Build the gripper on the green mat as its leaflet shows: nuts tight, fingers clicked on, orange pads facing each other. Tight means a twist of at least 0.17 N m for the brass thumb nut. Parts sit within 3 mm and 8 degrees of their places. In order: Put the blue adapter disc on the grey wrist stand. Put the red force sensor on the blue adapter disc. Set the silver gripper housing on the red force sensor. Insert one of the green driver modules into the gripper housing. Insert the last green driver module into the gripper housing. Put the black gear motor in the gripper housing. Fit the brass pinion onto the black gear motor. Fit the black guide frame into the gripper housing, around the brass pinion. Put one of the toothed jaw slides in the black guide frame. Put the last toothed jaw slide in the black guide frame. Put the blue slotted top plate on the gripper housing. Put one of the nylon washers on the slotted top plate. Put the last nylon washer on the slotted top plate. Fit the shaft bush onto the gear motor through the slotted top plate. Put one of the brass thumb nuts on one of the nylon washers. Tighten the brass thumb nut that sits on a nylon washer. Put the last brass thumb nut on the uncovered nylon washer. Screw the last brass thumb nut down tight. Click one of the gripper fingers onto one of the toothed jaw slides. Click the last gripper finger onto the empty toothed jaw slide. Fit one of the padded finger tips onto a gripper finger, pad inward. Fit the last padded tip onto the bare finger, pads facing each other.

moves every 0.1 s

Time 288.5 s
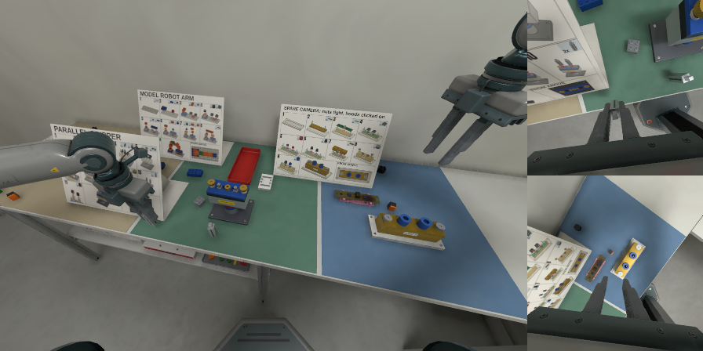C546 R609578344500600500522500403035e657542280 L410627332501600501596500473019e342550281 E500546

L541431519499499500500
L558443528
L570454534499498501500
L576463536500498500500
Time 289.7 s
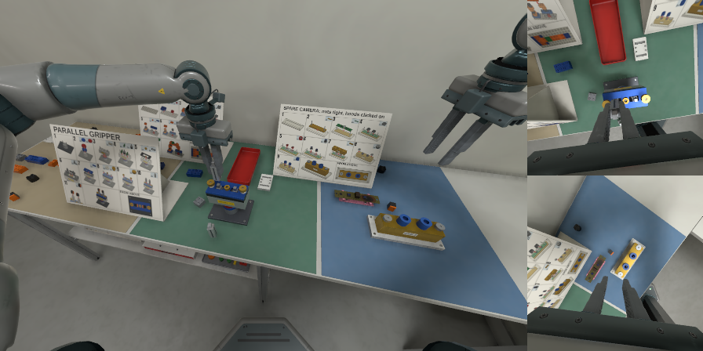C546 R609578343500600500522500403035e656542280 L462605357500600500597500477019e382534326 E500546

hold
hold
hold
hold
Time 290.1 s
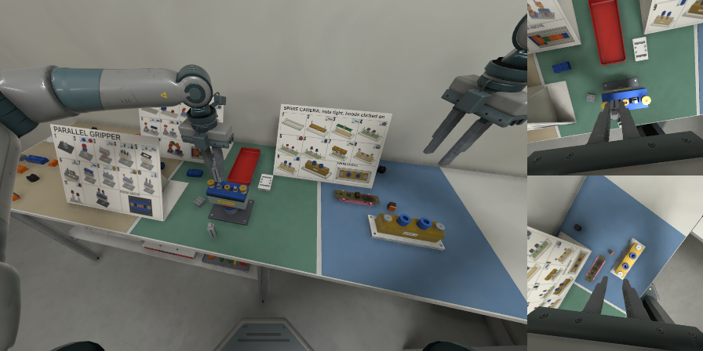C546 R609578343500600500522500403035e656543280 L463607357500600500597500477019e383535326 E500546

hold
L499499499500499500500
L498499499
hold
L498499499500500500500
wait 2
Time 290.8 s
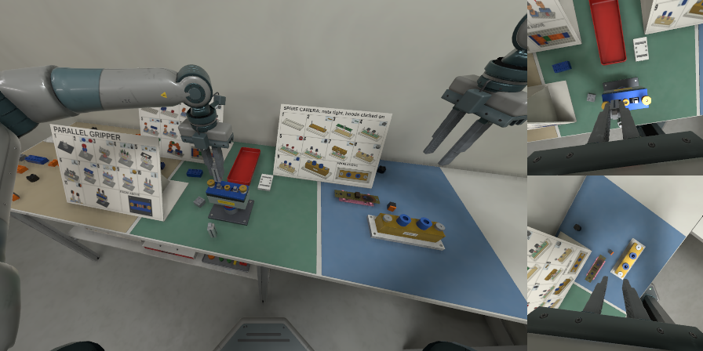C546 R609578343500600500522500403035e656543280 L463607357500600500597500477019e383535326 E500546

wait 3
L499501497
L498502495500501500500
L498503494
L498503494
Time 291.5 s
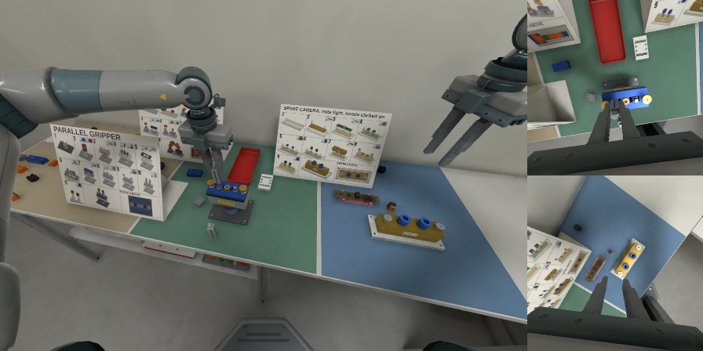C546 R609578343500600500522500403035e656543280 L462607356500600500597500476019e383535326 E500546

L498504494500501500500
L498504495500501500500
L498504496
L499503497500501500500
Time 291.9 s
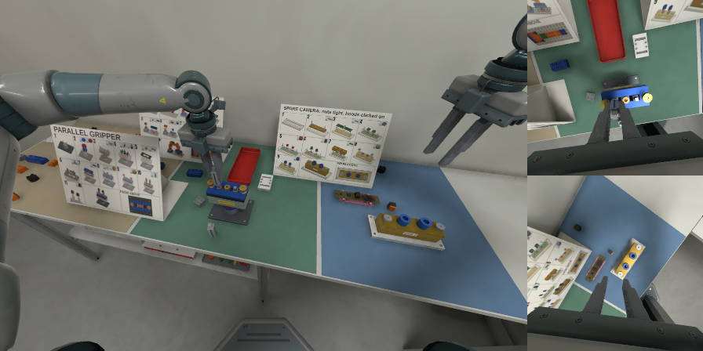C546 R609578343500600500522500403035e656543280 L462609355500600500597500476019e382536326 E500546

L499503498
hold
L499503499
L499503499
